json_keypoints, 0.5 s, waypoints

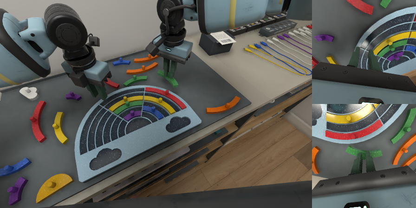R 584 -87 84, 1 0 -100, 57 82 0, 11. L 514 150 75, 0 -1 -100, -42 -91 1, 24. Base. Head -5 53. Camera 196 -6 421, 60 -5 -79, -9 -100 0
{"right": {"points": [583.5, -86.8, 204.2, 575.6, -100.0, 84.2, 593.2, -74.4, 84.2]}, "left": {"points": [513.3, 150.6, 194.9, 504.6, 129.7, 75.1, 523.1, 169.7, 74.8]}, "base": [0.0, 0.0, 0.000], "head": [-0.086, 0.919]}

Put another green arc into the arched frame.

{"right": {"points": [516.0, -53.0, 203.9, 513.0, -61.9, 83.8, 520.6, -43.4, 83.9]}, "left": {"points": [556.7, 301.9, 195.7, 545.4, 282.9, 75.7, 568.4, 320.5, 75.7]}, "base": [0.0, -0.2, 0.000]}
